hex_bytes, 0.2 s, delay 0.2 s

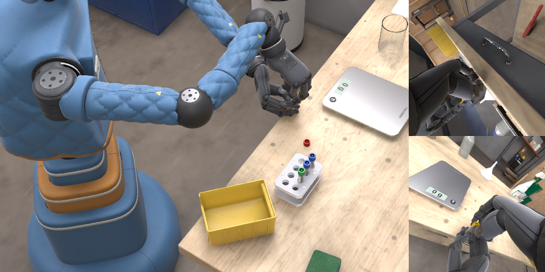R 141 1331 1187, 0 100 1, 71 0 -70, 6, tips 17 35 123, 25 58 124, 6 56 124, -14 43 56. L 144 1385 1191, 93 19 -32, 36 -19 91, 0, tips 26 -47 120, 25 -60 123, 6 -32 85, -13 -51 119. Camera 1409, -6 78 62, 100 7 0

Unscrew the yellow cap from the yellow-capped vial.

7FC7EA7FF7F97FF7FFFFF80080080080080080080080080080080080080080680B800800800FF7800800800800800800800800800800800800
